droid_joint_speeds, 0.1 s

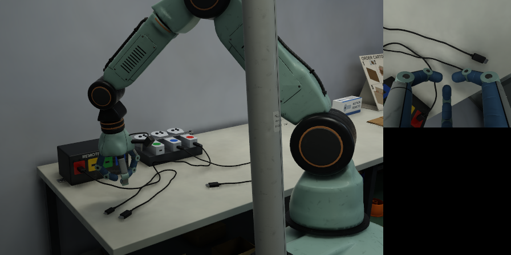R joints -32 29 101 -18 47 -62, 422 229 65, 4 -14 -99, -27 95 -15, 21, tips 0 -18 133, 16 9 133, -16 9 132. Torso joints 258. Base. Camera -528 681 525, 78 -56 -29, -58 -82 1

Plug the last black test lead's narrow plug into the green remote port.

[-0.23, 0.24, -0.03, -0.14, -0.14, 0.06, 0.85, 0.000, 0.000, 0.000, 0.000, 0.000, 0.000, 0.000, 0.000, 0.000, 0.000, 0.000, 0.000, 0.00]
